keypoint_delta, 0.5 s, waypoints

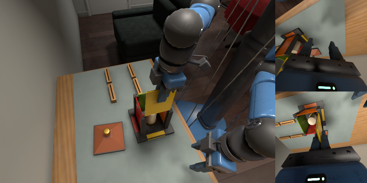R 72 386 289, -9 100 -2, 28 0 -96, 8. L 182 499 140, -33 94 10, -29 0 -96, 56. Base. Camera 661, 0 78 63, 100 0 0

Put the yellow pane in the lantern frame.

R500511500502500493497500508 L500500501501499499499500499 B500500500
